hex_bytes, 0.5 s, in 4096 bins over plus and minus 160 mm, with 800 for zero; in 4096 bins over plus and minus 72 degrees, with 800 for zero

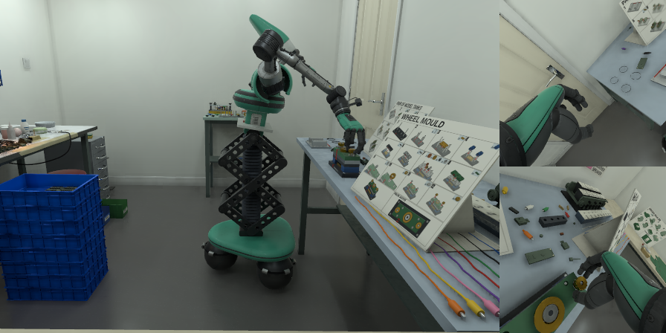R 398 259 1233, 0 100 1, 43 0 -90, 32, tips 15 23 125, 24 70 126, 6 70 125, -10 40 60, -22 41 54. L 384 40 2194, 1 100 0, -97 1 25, 36, tips 15 -21 124, 24 -72 125, 6 -73 126, -10 -40 66, -21 -39 60. Base. Camera 1164, 0 26 97, 100 -2 0

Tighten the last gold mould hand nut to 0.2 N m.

7F97FF7FE8087FA484A888008008008008008008008008008017FE8218017FB834800800800800800800A08800800800800800800800800800800800800800800800800800800
